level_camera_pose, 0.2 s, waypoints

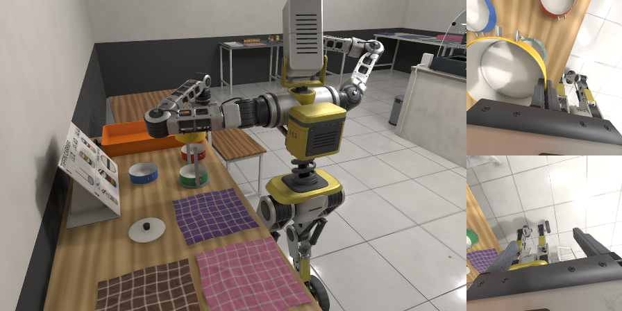R 327 388 1427, 0 100 0, 93 0 37, 110. L -128 512 1190, 0 100 0, 93 0 37, 4. Base. Camera 760, 0 48 88, 100 0 0
R582597607500600500593500537110 L468628547500600500593500537004 B500500500

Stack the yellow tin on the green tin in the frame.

L468630547500600500593500536000
